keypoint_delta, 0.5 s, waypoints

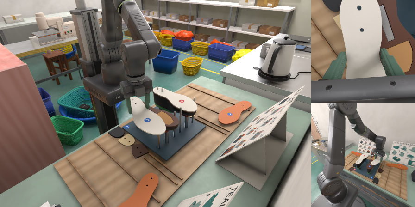R -82 448 630, 0 100 0, 91 0 41, 62. Base. Camera 650, -2 56 83, 100 3 0

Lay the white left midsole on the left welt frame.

R522502561520501481481501523 B500500500
